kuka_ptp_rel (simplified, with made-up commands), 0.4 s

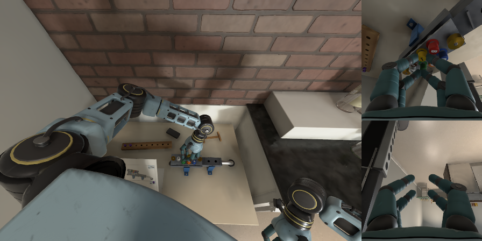R joints 58 66 -94 127 88 -100 136, 191 -268 1063, -61 -20 -76, 31 -95 0, 26, tips 18 -21 131, 19 21 131, -19 20 131, -19 -21 131. L joints 68 29 -104 89 -93 83 -47, 350 136 977, -40 14 -91, -33 -95 0, 11, tips 19 14 130, 19 -13 131, -19 -6 131, -19 4 131. Torso joints 924. Base. Camera 119 37 1616, 52 31 -80, 50 -86 0

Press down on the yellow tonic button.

R: PTP_REL {A1 -0.02, A2 0.01, A3 -0.02, A4 0.05, A5 -0.04, A6 0.03, A7 0.05}
L: PTP_REL {A1 0.08, A2 0.14, A3 0.04, A4 0.25, A5 0.01, A6 0.07, A7 0.09}
L: GRIP(9.9)
L: SET_thumb({thumb_x 0.2, thumb_y 14.7, thumb_z 5.9})
L: SET_index({index_x 0.0, index_y -23.4, index_z 11.0})
L: SET_middle({middle_x 0.0, middle_y -21.7, middle_z 11.0})
L: SET_ring({ring_x 0.0, ring_y 21.7, ring_z 12.6})
